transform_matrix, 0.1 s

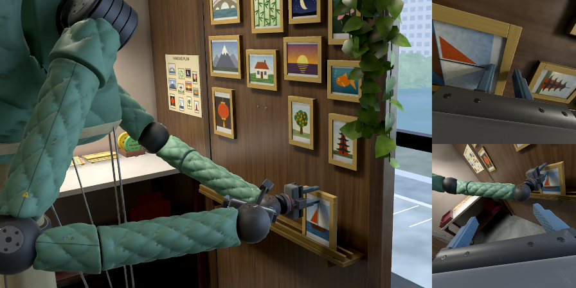R 369 -405 307, 63 76 -16, 71 -64 -30, 110. L 795 -266 196, 99 -12 0, 0 0 100, 36. Base. Camera -428 -1338 765, 58 78 -23, 79 -61 -5
right matrix: 0.331 0.705 0.627 0.369 -0.071 -0.644 0.762 -0.405 0.941 -0.297 -0.163 0.307; gripper: 0.110
left matrix: 0.115 0.000 0.993 0.795 0.993 -0.004 -0.115 -0.266 0.004 1.000 0.000 0.196; gripper: 0.036
base: 0.000 0.000 0.000

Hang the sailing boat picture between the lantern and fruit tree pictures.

right matrix: 0.331 0.705 0.627 0.369 -0.071 -0.644 0.762 -0.406 0.941 -0.296 -0.163 0.307
left matrix: 0.115 0.000 0.993 0.795 0.993 0.003 -0.115 -0.266 -0.003 1.000 0.001 0.196; gripper: 0.000
